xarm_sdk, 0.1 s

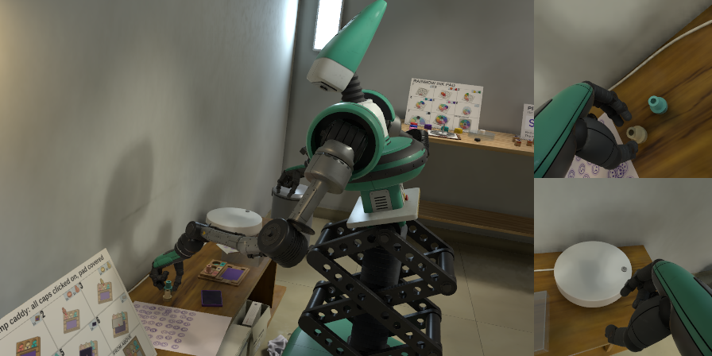R 391 -416 206, 22 37 -90, 85 -53 -1, 28, tips 15 17 124, 15 77 125, 6 43 74, -10 41 66, -22 39 59. L 570 204 49, -4 0 -100, -100 0 4, 27, tips 15 -25 124, 23 -68 125, 7 -67 126, -10 -40 66, -21 -39 60. Base. Camera -69 1556 831, 25 -93 -27, -95 -29 10
right.set_servo_cartesian([390.7, -416.5, 206.3, -179.7, -25.4, 57.6])
right.set_gripper_position(250)
right.move_thumb(15.4, 16.7, 124.4)
right.move_index(15.2, 76.6, 125.5)
right.move_middle(6.3, 43.3, 74.4)
right.move_ring(-9.6, 40.5, 65.8)
right.move_little(-21.5, 39.3, 59.4)
left.set_servo_cartesian([569.8, 204.1, 49.0, 177.7, 0.0, -90.3])
left.set_gripper_position(243)
left.move_thumb(14.9, -25.1, 124.3)
left.move_index(23.4, -67.9, 125.4)
left.move_middle(6.8, -67.2, 125.7)
left.move_ring(-9.7, -40.1, 66.2)
left.move_little(-21.5, -38.6, 59.8)
base.move(0.0, 0.0, 0.0)

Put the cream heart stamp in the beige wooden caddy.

right.move_thumb(15.4, 16.6, 124.4)
right.move_index(15.6, 76.2, 125.4)
right.move_middle(6.3, 43.5, 74.2)
right.move_ring(-9.6, 40.7, 65.9)
right.move_little(-21.4, 39.2, 59.1)
left.set_servo_cartesian([570.2, 203.1, 31.9, 177.8, -0.1, -90.1])
left.set_gripper_position(103)
left.move_thumb(14.9, -32.1, 124.3)
left.move_index(23.4, -59.5, 125.3)
left.move_middle(6.7, -60.3, 125.6)
left.move_ring(-9.8, -40.1, 66.0)
left.move_little(-21.1, -39.1, 59.5)
base.move(0.0, 0.1, 0.0)
